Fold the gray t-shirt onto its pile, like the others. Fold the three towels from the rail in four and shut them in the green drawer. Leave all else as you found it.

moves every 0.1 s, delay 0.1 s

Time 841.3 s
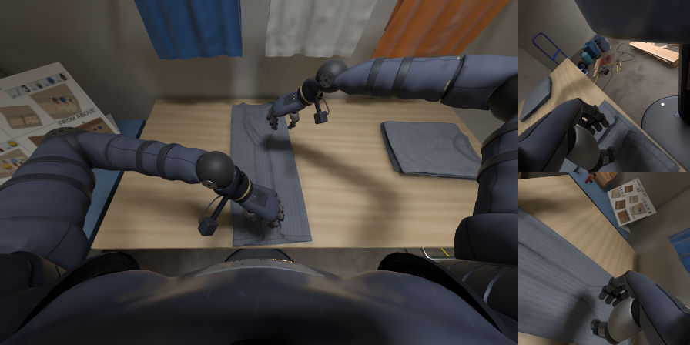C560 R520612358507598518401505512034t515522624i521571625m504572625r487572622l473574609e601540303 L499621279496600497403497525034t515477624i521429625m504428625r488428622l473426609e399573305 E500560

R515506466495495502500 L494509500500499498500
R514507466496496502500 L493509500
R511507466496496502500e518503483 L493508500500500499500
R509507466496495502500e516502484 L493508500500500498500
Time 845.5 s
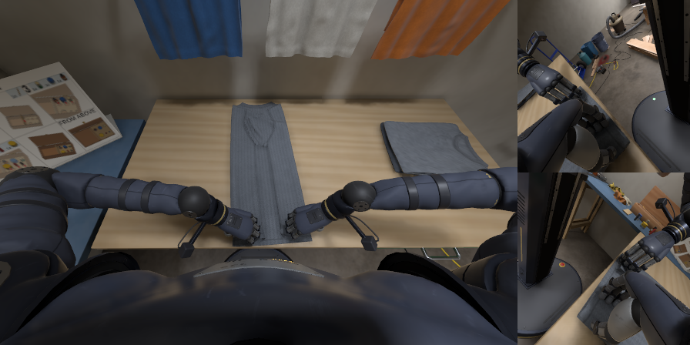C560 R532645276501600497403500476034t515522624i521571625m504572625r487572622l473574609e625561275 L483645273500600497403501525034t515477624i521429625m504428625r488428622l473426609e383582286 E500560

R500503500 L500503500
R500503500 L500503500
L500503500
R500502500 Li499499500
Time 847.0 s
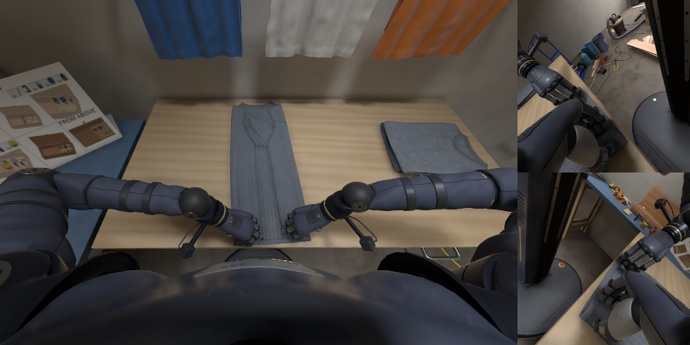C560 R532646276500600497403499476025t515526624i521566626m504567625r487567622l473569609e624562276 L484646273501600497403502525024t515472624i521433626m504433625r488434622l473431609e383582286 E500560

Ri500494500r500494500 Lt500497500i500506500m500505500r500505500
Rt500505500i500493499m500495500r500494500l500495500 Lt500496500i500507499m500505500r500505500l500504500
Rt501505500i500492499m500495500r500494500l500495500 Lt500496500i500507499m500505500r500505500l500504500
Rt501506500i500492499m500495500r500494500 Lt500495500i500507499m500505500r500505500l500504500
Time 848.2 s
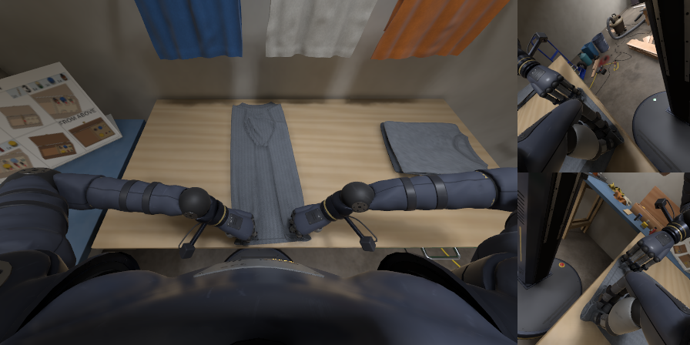C560 R532646276500600497403499476005t514533625i521553626m504553626r487548622l472551609e625562276 L484645273501600497403502525004t514463625i521444627m504444626r487451622l472449609e383582286 E500560

Rt502516495i499491497m500496498 L499503501m501511495
Rt503528489i499485494m501493496 Lt505466483
Rt505536483i498480491m501490495
hold
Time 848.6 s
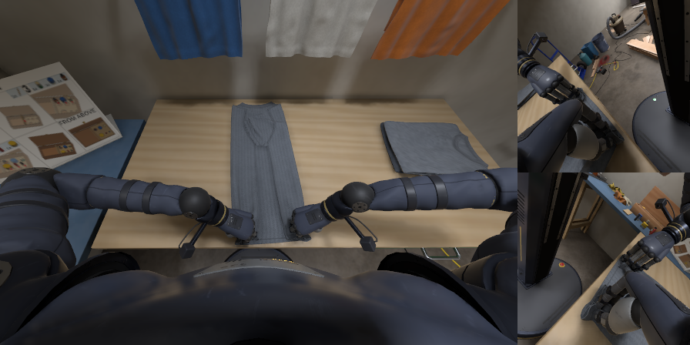C560 R532646276500600497403499476000t515537624i521552626m504553626r487548621l472549609e625562275 L484645273501600497403502525002t515462625i521446626m504445626r487452622l472451609e383582286 E500560

L498504500
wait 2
Ri497480491
hold
L499503501
Rm500489495
hold
L498504500
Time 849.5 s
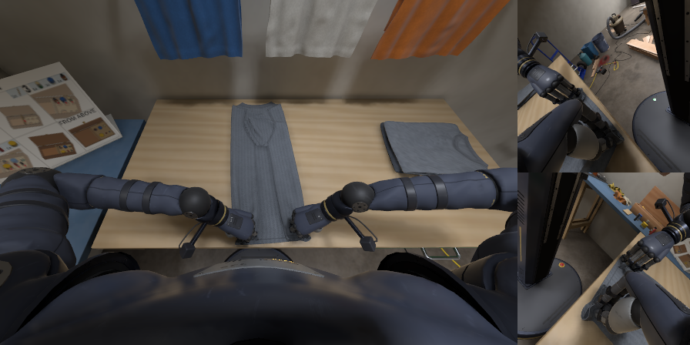C560 R532646276500600497403499476000t515539624i522552626m503553626r487548621l472549609e625562276 L484645273501600497403502525002t515462625i521446626m504445626r487452622l472451609e383582286 E500560

R501504501
Ri497479491
hold
hold
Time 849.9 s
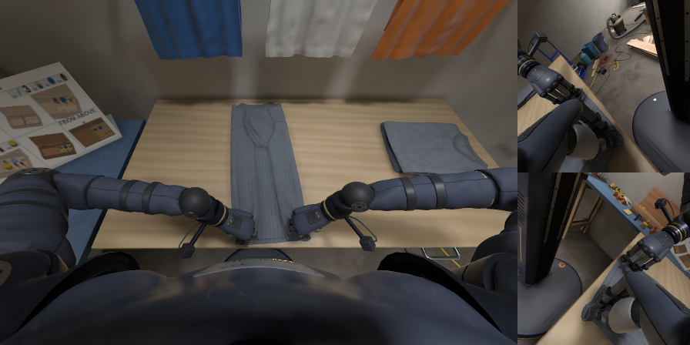C560 R532646276500600497403499476000t515539624i522552626m503552626r487548621l472549609e624562276 L484646273501600497403502525002t515462625i521446626m504445626r487452622l472451609e383582286 E500560

Rt504533484i497480491m502490495
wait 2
R502498503 L498498503
R502492506m501489495 L498493506500500502500
R501488508 L498488508
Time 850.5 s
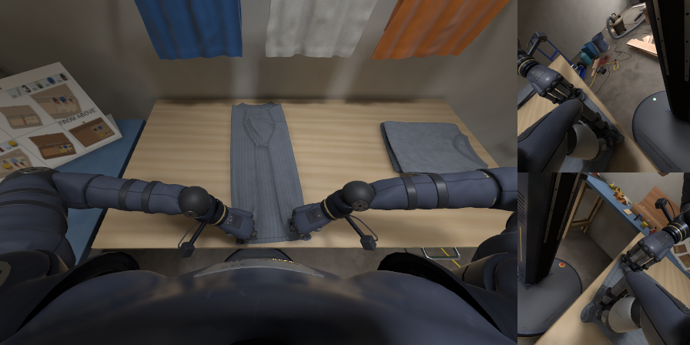C560 R532644276500600497403500476000t515540624i521552626m504552626r487547621l472549609e625562276 L483645273500600497403501525002t515462625i521446626m504444626r487452622l472451609e383582286 E500560

R501486509499499500500 L499485509
R500484511 L499484511
R500483513500500500500 L499483513
R499483514 L499483514
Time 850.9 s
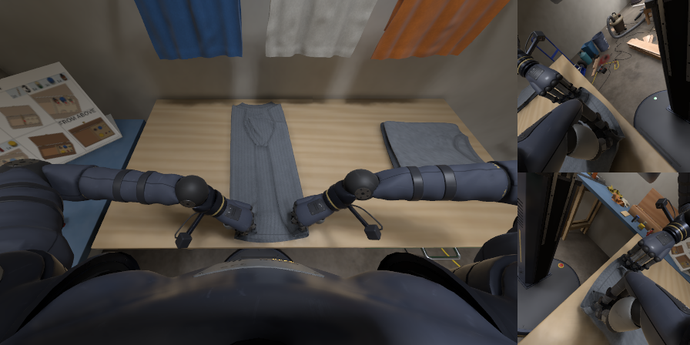C560 R532638281500600496403499475000t515541624i521551626m502550626r487547621l472549609e625558275 L483638278499600497403500525002t515462625i521446626m504444626r487452622l472451609e382578288 E500560

R499484514 L499484515
R499485515 L499485515500499501500
R499485516 L499485515
R498487516e498491506 L499486515
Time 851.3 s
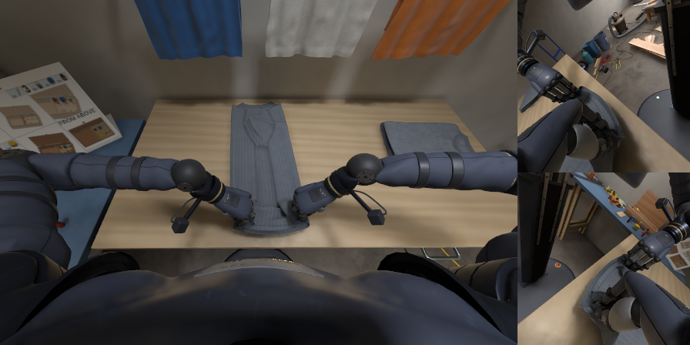C560 R532631287500600496403499475000t515541624i521551626m502550626r487547621l472549609e625555276 L483631284499600497403500524002t515462625i521446626m504444626r487452622l472451609e382573290 E500560

R498489515 L499488515
R498490513 L500490514
R499492511 L500493511
R500496506 L500496506
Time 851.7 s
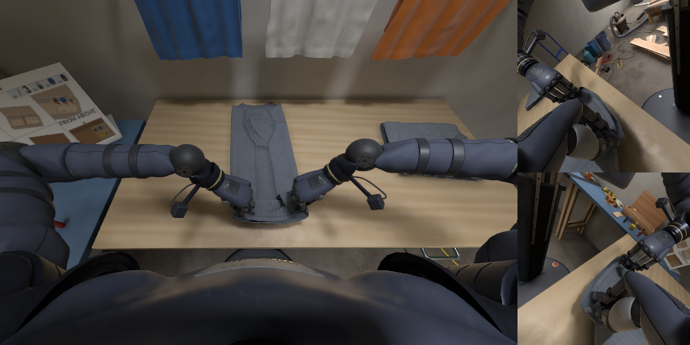C560 R531627293500600496403499475000t515541624i521551626m502550626r487547621l472549609e624553278 L482627290499600497403500524002t515462625i521446626m504444626r487452622l472451609e382569292 E500560

R500498502 L500498502
hold
R500500500 L500500500
hold
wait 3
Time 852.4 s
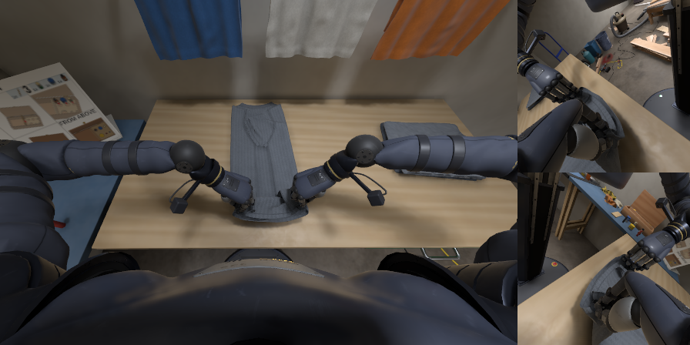C560 R531626294500600496403499475000t515541624i521551626m502550626r487547621l472549609e624552279 L482626291499600497403499524002t515462625i521446626m504444626r487452622l472451609e382568292 E500560

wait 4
R500495505 L499495505
R500489511500501500500 L498490511
R500487514 L497487515
R499486514500501500500 L498486516500499499500
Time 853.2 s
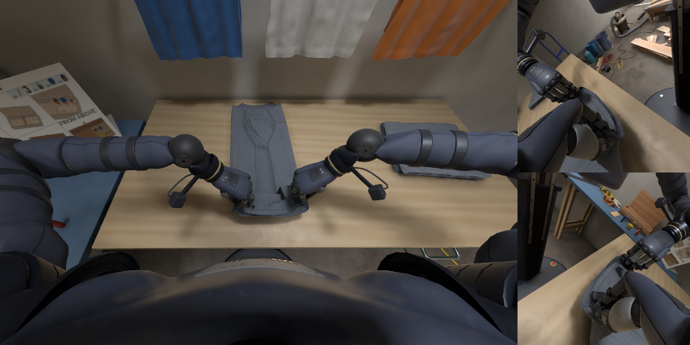C560 R531623298500600497403499476000t515541624i521551626m502550626r487547621l472549609e624552279 L482623294499600497403499524002t515462625i521446626m504444626r487452622l472451609e382567293 E500560

R499485515500501500500 L498485517
R500485517500502500500 L497485517
R500484518 L497484519500499500500
R500483519500501500500 L498483519
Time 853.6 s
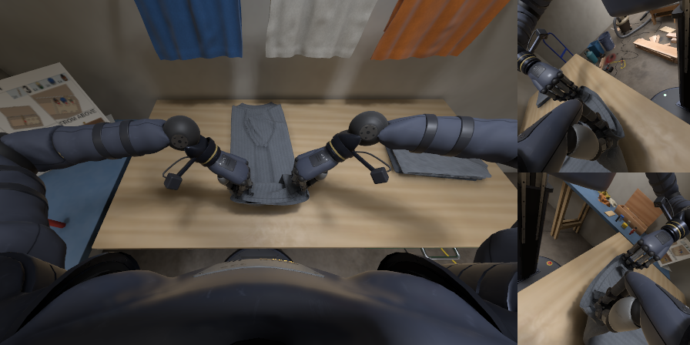C560 R531616305500600496402499478000t515541624i521551626m502550626r487547621l472549609e623549281 L481616302500600497403500523002t515462625i521446626m504444626r487452622l472451609e382564293 E500560

R499483520500501500500 L498483521500499500500
R499483520501502500500 L498482522500498500500e502489505
R499481522502503500500e495490506 L498482522501498500500
R499480522502503500500 L498481522502497500500
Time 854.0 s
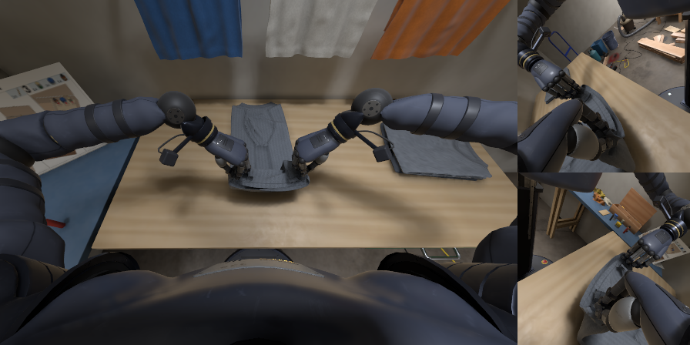C560 R531608313500600497402499480000t515541624i521551626m502550626r487547621l472549609e621547283 L480608311500600497402501520002t515462625i521446626m504444626r487452622l472451609e382560295 E500560

R498480523502503500500 L498480523502496500500
R498480524502504500500 L498480525503496500500
R498480526503504500500 L498480525503497500500
R498481527503504500500 L498481526503496500500
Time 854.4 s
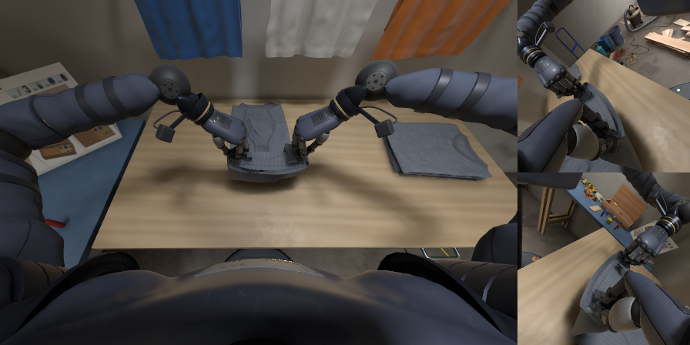C560 R530600324500600500401500486000t515541624i521551626m502550626r487547621l472549609e619543286 L479600322500600500401500515002t515462625i521446626m504444626r487453622l472451609e383556297 E500560

R498483527504504500500 L498483527503496500500
R497485528504505500500 L498484528504496500500
R497485529506505501500 L498485529506495500500e505490505
R498485530507505501500 L497486530507494499500e503491503
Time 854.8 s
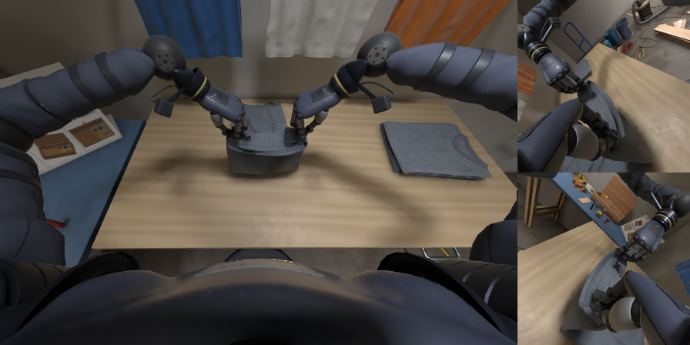C560 R529592337500600506400500492000t515542624i521551626m502550626r487547621l472549609e615540290 L478592334500600506400500509002t514462625i521446626m504444626r487453621l472451609e386553299 E500560

R498487531508506500500 L497487531508494499500e503493503
R497489531508506500500 L497489532508494499500e503495503
R497491531508506501500e492494507 L497492532507494499500
R498494532508506501500 L498494532507494499500
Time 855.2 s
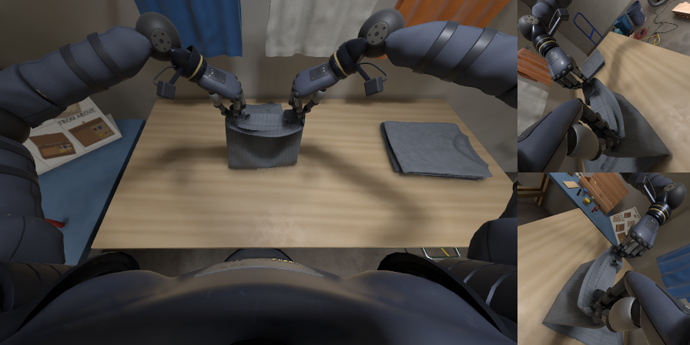C560 R528586351500599517400500501000t515542624i521551626m502550626r487547621l472549609e612537293 L477587349501599517400501500002t514462625i521446626m504444626r487453621l472451609e387549300 E500560

R498497532508506502500 L498496531508494499500
R498498531508506502500 L497498530509494499500
R497498531508506502500 L497499531509494498500
R497499530508507502500 L498499531508494498500
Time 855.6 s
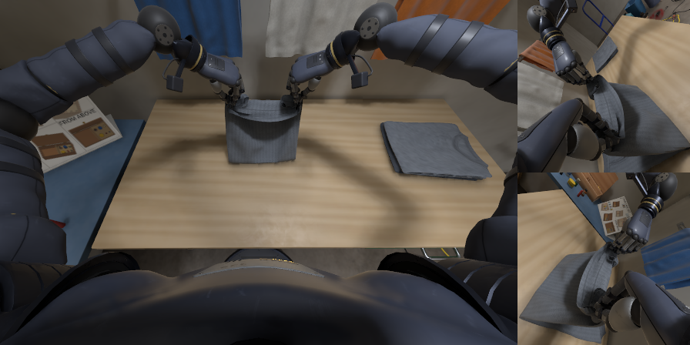C560 R527585365500596528400497509000t515542624i521551626m502550626r487547621l472549609e608537296 L476586363501596528400503491002t514462625i521446626m504444626r487453621l472451609e389549302 E500560

R497499529508506502500 L498499530508494498500
R498500529508506502500 L498499529508494498500
R498500528508506502500 L497500528507494498500
R498501527507505502500 L498501526507495498500e505500504
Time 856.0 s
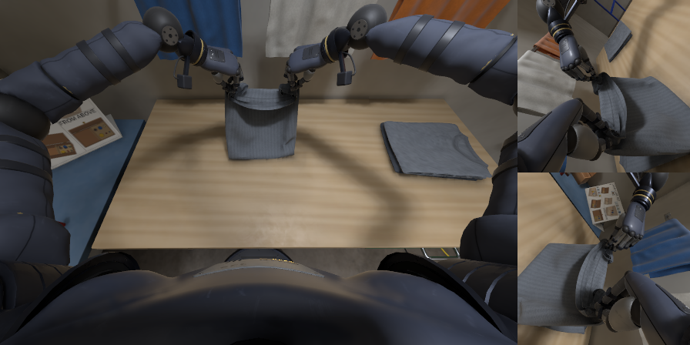C560 R526585379500592539402492518000t515542624i521551626m502550626r487547621l472549609e605538300 L475585376501592538402508483002t514462625i521446626m504444626r487453621l472451609e392551304 E500560

R498502525506504502500e491503507 L498502525507496498500
R499503525506504502500 L497503525506496498500
R498503524507504502500 L498504523506496498500
R498506522506504502500 L499506521506496498500
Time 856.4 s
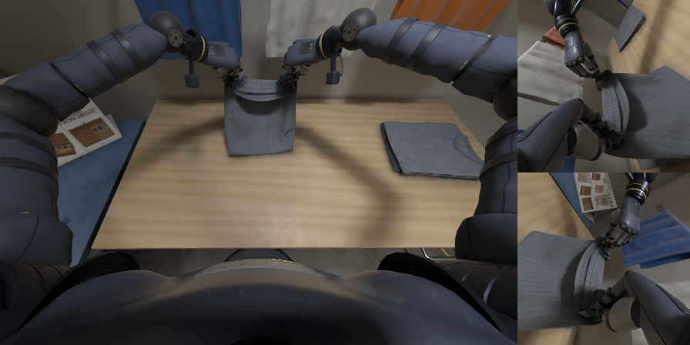C560 R526586390500588547404488524000t515542624i521551626m502550626r487547621l472549609e601539303 L474586388501589546403513478002t513462625i521446626m504444626r487453621l472451609e395551306 E500560

R498505521505504502500 L498505521506496498500
R498506519505503502500 L498506520505497498500
R498505518505503502500 L499506518504497498500
R499504516504503502500 L499505516504497499500
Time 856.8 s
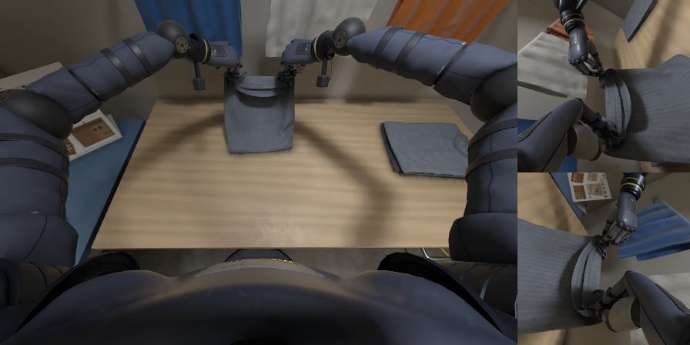C560 R525588399500585553405483527000t515542624i521551626m502550626r487547621l472549609e596542306 L474589397501585553405518474002t513462625i521446626m504444627r487453621l472451609e398554308 E500560

R499503509503502501500 L499502509
R500501503 L500500503
hold
hold
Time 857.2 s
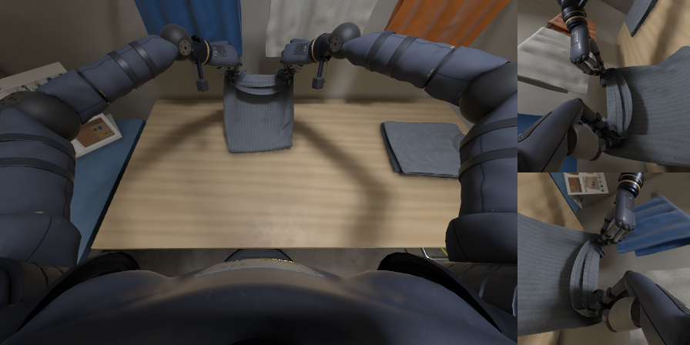C560 R525589403500583556406481529000t515542624i521551626m502550626r487547621l472549609e594544308 L474590401500583555406519472002t513462625i521446626m504444627r487453621l472451609e400556309 E500560

hold
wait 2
R501503499e500503500 L499504499e499505499
R501510499e500510500 L499511499e499512499
R500518500e500518500 L500518500e500519500
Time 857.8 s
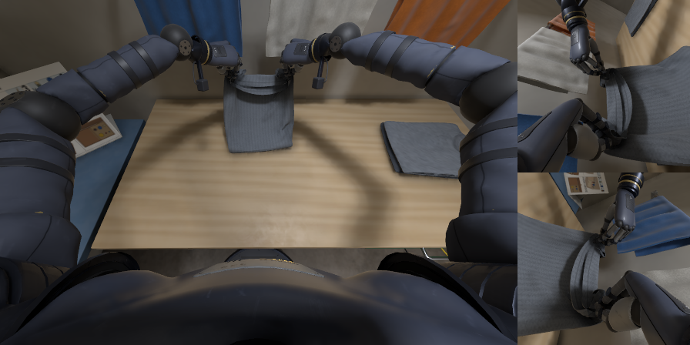C560 R525589403501583556406481529000t515542624i521551626m502550626r487547621l472549609e594544308 L474590401500583556406519472002t513462625i521446626m504444627r487453621l472451609e400556309 E500560

R500524501e499523500 L501524501e500523500
R500528501e499526501 L500528500e500526499
R500523500e500522500 L500523500e499521499
R500520499e500519500 L500519500e499519500
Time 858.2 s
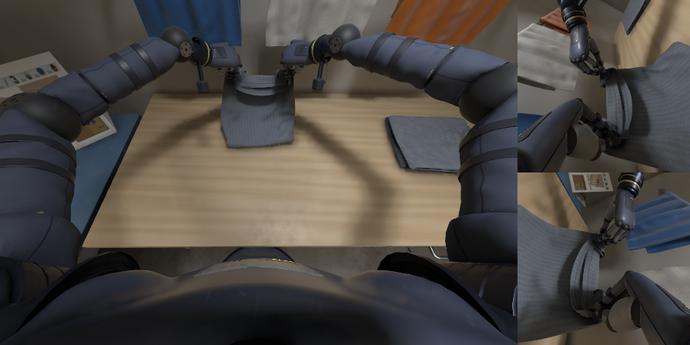C560 R525591403501583556406481529000t515542624i521551626m502550626r487547621l472549609e594545308 L474591401500583555406519472002t513462625i521446626m504444627r487453621l472451609e400557308 E500560

R500520499e500521500 L500520499e499521500
R500522499e500523500 L500522499e499523499
R500522500e500522500 L500522500e499522500
R500517500e500520500 L500517500e500520500
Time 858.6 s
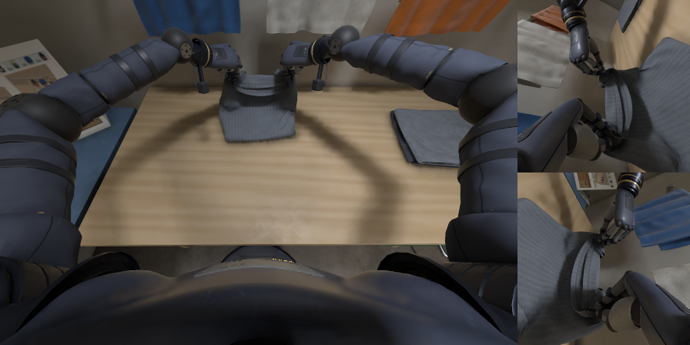C560 R525591403501583556406481529000t515542624i521551626m502550626r487547621l472549609e594544308 L474591401500583556406519472002t513462625i521446626m504444627r487453621l472451609e400557309 E500560

R500509500e500513500 L500509500e500513500
Re500505500
hold
hold
